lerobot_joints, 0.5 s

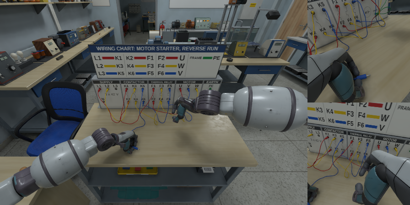R joints 100 55 -101 118 -136 47 -85, 681 -109 1018, 4 42 -90, 100 -8 0, 13, tips 24 35 133, 26 82 136, 9 54 92. L joints 44 47 -54 106 43 -46 39, 628 122 798, -8 -29 -95, -96 29 -1, 4, tips 25 -39 133, 27 -73 135, 9 -54 93. Torso joints 531. Base. Head 0 38. Camera 161 0 1520, 79 0 -62, 0 -100 0
{"right_j1.pos": 100.2, "right_j2.pos": 55.0, "right_j3.pos": -101.4, "right_j4.pos": 117.6, "right_j5.pos": -136.3, "right_j6.pos": 47.4, "right_j7.pos": -84.9, "right_grip.pos": 11, "right_thumb_x.pos": 23.8, "right_thumb_y.pos": 34.8, "right_thumb_z.pos": 133.1, "right_index_x.pos": 25.7, "right_index_y.pos": 81.7, "right_index_z.pos": 135.7, "right_middle_x.pos": 8.8, "right_middle_y.pos": 54.4, "right_middle_z.pos": 92.4, "left_j1.pos": 44.4, "left_j2.pos": 47.3, "left_j3.pos": -54.0, "left_j4.pos": 106.0, "left_j5.pos": 43.3, "left_j6.pos": -46.1, "left_j7.pos": 38.9, "left_grip.pos": 4, "left_thumb_x.pos": 25.0, "left_thumb_y.pos": -39.0, "left_thumb_z.pos": 132.7, "left_index_x.pos": 26.7, "left_index_y.pos": -73.4, "left_index_z.pos": 135.4, "left_middle_x.pos": 8.9, "left_middle_y.pos": -54.0, "left_middle_z.pos": 92.7, "t1.pos": 530.8, "forward.pos": 0.0, "left.pos": 0.0, "turn_left.pos": 0.0, "pan.pos": 0.0, "tilt.pos": 38.0}

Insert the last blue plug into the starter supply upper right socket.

{"right_j1.pos": 100.3, "right_j2.pos": 55.0, "right_j3.pos": -101.4, "right_j4.pos": 117.6, "right_j5.pos": -136.2, "right_j6.pos": 47.4, "right_j7.pos": -84.9, "right_grip.pos": 11, "right_thumb_x.pos": 23.7, "right_thumb_y.pos": 34.8, "right_thumb_z.pos": 133.1, "right_index_x.pos": 26.1, "right_index_y.pos": 81.7, "right_index_z.pos": 135.9, "right_middle_x.pos": 8.8, "right_middle_y.pos": 54.1, "right_middle_z.pos": 92.2, "left_j1.pos": 44.3, "left_j2.pos": 47.2, "left_j3.pos": -54.0, "left_j4.pos": 105.8, "left_j5.pos": 43.2, "left_j6.pos": -45.9, "left_j7.pos": 38.8, "left_grip.pos": 0, "left_thumb_x.pos": 24.6, "left_thumb_y.pos": -45.6, "left_thumb_z.pos": 130.9, "left_index_x.pos": 28.1, "left_index_y.pos": -64.9, "left_index_z.pos": 132.9, "left_middle_x.pos": 8.9, "left_middle_y.pos": -54.0, "left_middle_z.pos": 90.7, "t1.pos": 530.6, "forward.pos": 0.2, "left.pos": 0.0, "turn_left.pos": 0.0, "pan.pos": 0.0, "tilt.pos": 38.0}
